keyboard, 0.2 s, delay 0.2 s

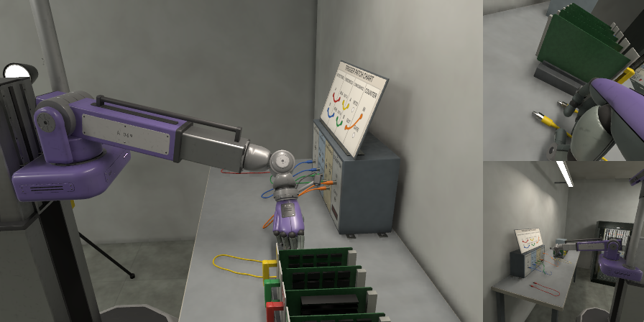R 125 556 742, 17 98 -3, -13 -1 -99, 7, tips 18 29 104, 18 66 105, 6 37 87, -9 31 78, -18 32 70. Base. Camera 589, -2 37 93, 100 5 0

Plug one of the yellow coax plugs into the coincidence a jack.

> d5 f6 s5 x1
